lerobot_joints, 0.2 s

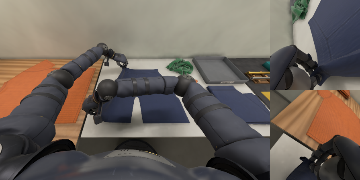R joints 72 -5 -87 105 64 -63 16, 281 227 106, 0 1 -100, -7 100 1, 0, tips 16 47 121, 22 59 125, 4 57 124, -12 54 122, -28 55 109. L joints 70 27 -68 50 99 -57 -73, 714 168 57, 27 1 -96, -20 98 -5, 1, tips 17 -43 122, 20 -60 125, 4 -59 125, -13 -54 122, -27 -56 109. Torso joints 660. Base. Head 6 54. Camera 123 7 561, 58 6 -81, 10 -100 0
{"right_j1.pos": 71.7, "right_j2.pos": -5.1, "right_j3.pos": -87.1, "right_j4.pos": 104.9, "right_j5.pos": 63.6, "right_j6.pos": -62.7, "right_j7.pos": 16.0, "right_grip.pos": 0, "right_thumb_x.pos": 15.7, "right_thumb_y.pos": 46.5, "right_thumb_z.pos": 120.9, "right_index_x.pos": 21.9, "right_index_y.pos": 58.9, "right_index_z.pos": 125.2, "right_middle_x.pos": 4.0, "right_middle_y.pos": 57.2, "right_middle_z.pos": 124.4, "right_ring_x.pos": -12.2, "right_ring_y.pos": 53.8, "right_ring_z.pos": 121.5, "right_little_x.pos": -27.9, "right_little_y.pos": 55.4, "right_little_z.pos": 109.1, "left_j1.pos": 69.8, "left_j2.pos": 27.2, "left_j3.pos": -67.9, "left_j4.pos": 50.2, "left_j5.pos": 99.4, "left_j6.pos": -56.9, "left_j7.pos": -73.2, "left_grip.pos": 1, "left_thumb_x.pos": 16.6, "left_thumb_y.pos": -43.0, "left_thumb_z.pos": 122.2, "left_index_x.pos": 20.5, "left_index_y.pos": -59.6, "left_index_z.pos": 125.0, "left_middle_x.pos": 4.4, "left_middle_y.pos": -58.5, "left_middle_z.pos": 124.7, "left_ring_x.pos": -12.9, "left_ring_y.pos": -54.3, "left_ring_z.pos": 121.6, "left_little_x.pos": -27.2, "left_little_y.pos": -56.1, "left_little_z.pos": 109.4, "t1.pos": 660.1, "forward.pos": 0.0, "left.pos": 0.0, "turn_left.pos": 0.0, "pan.pos": 5.7, "tilt.pos": 54.3}

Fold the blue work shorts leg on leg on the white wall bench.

{"right_j1.pos": 78.1, "right_j2.pos": -2.2, "right_j3.pos": -87.1, "right_j4.pos": 108.5, "right_j5.pos": 69.4, "right_j6.pos": -60.9, "right_j7.pos": 17.2, "right_grip.pos": 0, "right_thumb_x.pos": 19.3, "right_thumb_y.pos": 71.4, "right_thumb_z.pos": 106.9, "right_index_x.pos": 20.0, "right_index_y.pos": 39.6, "right_index_z.pos": 117.1, "right_middle_x.pos": 4.4, "right_middle_y.pos": 48.7, "right_middle_z.pos": 120.6, "right_ring_x.pos": -12.2, "right_ring_y.pos": 53.6, "right_ring_z.pos": 121.5, "right_little_x.pos": -27.8, "right_little_y.pos": 55.3, "right_little_z.pos": 109.1, "left_j1.pos": 70.9, "left_j2.pos": 27.0, "left_j3.pos": -68.6, "left_j4.pos": 52.1, "left_j5.pos": 98.1, "left_j6.pos": -56.4, "left_j7.pos": -70.0, "left_grip.pos": 0, "left_thumb_x.pos": 19.6, "left_thumb_y.pos": -70.1, "left_thumb_z.pos": 107.7, "left_index_x.pos": 19.7, "left_index_y.pos": -39.6, "left_index_z.pos": 116.9, "left_middle_x.pos": 4.7, "left_middle_y.pos": -49.7, "left_middle_z.pos": 120.6, "left_ring_x.pos": -13.0, "left_ring_y.pos": -54.3, "left_ring_z.pos": 121.6, "left_little_x.pos": -27.1, "left_little_y.pos": -56.2, "left_little_z.pos": 109.4, "t1.pos": 660.9, "forward.pos": 0.0, "left.pos": 0.0, "turn_left.pos": 0.0, "pan.pos": 5.6, "tilt.pos": 54.3}
